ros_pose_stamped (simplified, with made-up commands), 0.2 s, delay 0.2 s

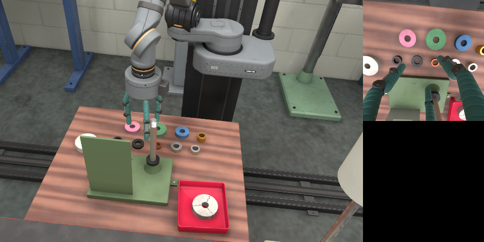R 423 -237 817, 0 1 -100, -73 68 0, 87. Base. Camera 1136 -118 1499, -74 0 -67, -7 99 8
pose: {position: {x: 0.4233, y: -0.2367, z: 0.8172}, orientation: {x: -0.398, y: 0.917, z: 0.003, w: 0.003}}
gripper: {position: 0.0874}
base: {forward: 0.0000, left: 0.0000, turn_left: 0.000}

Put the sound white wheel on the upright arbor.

pose: {position: {x: 0.4299, y: -0.3338, z: 0.7992}, orientation: {x: -0.387, y: 0.922, z: 0.002, w: 0.001}}
